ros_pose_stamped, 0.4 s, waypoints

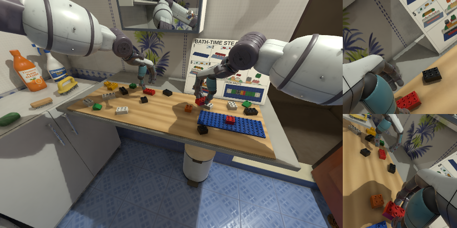R 805 -21 76, 4 3 -100, 77 64 5, 25, tips 22 32 153, 33 78 154, 10 78 155. L 906 277 71, 4 -1 -100, -97 26 -4, 54, tips 22 -21 153, 34 -96 155, 9 -95 155. Base. Head 11 38. Camera 264 17 388, 77 16 -61, 20 -98 0
right_pose: {position: {x: 0.8050, y: -0.0211, z: 0.0764}, orientation: {x: 0.425, y: 0.905, z: 0.021, w: 0.011}}
right_gripper: {position: 0.0251}
right_thumb: {thumb_x: 0.0216, thumb_y: 0.0324, thumb_z: 0.1531}
right_index: {index_x: 0.0334, index_y: 0.0778, index_z: 0.1543}
right_middle: {middle_x: 0.0100, middle_y: 0.0780, middle_z: 0.1549}
left_pose: {position: {x: 0.9055, y: 0.2770, z: 0.0712}, orientation: {x: -0.609, y: 0.793, z: -0.016, w: 0.016}}
left_gripper: {position: 0.0543}
left_thumb: {thumb_x: 0.0216, thumb_y: -0.0206, thumb_z: 0.1531}
left_index: {index_x: 0.0335, index_y: -0.0955, index_z: 0.1546}
left_middle: {middle_x: 0.0095, middle_y: -0.0952, middle_z: 0.1547}
base: {forward: 0.0000, left: 0.0000, turn_left: 0.000}
head: {pan: 0.198, tilt: 0.660}

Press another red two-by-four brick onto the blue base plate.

right_pose: {position: {x: 0.7666, y: -0.0593, z: 0.0748}, orientation: {x: 0.619, y: 0.785, z: 0.015, w: 0.015}}
right_gripper: {position: 0.0105}
right_thumb: {thumb_x: 0.0255, thumb_y: 0.0668, thumb_z: 0.1411}
right_index: {index_x: 0.0315, index_y: 0.0604, index_z: 0.1485}
right_middle: {middle_x: 0.0082, middle_y: 0.0596, middle_z: 0.1472}
left_pose: {position: {x: 0.9055, y: 0.2773, z: 0.0711}, orientation: {x: -0.607, y: 0.794, z: -0.018, w: 0.018}}
left_gripper: {position: 0.0548}
left_thumb: {thumb_x: 0.0217, thumb_y: -0.0204, thumb_z: 0.1531}
left_index: {index_x: 0.0335, index_y: -0.0954, index_z: 0.1546}
left_middle: {middle_x: 0.0094, middle_y: -0.0953, middle_z: 0.1546}
base: {forward: 0.0001, left: 0.0001, turn_left: 0.000}
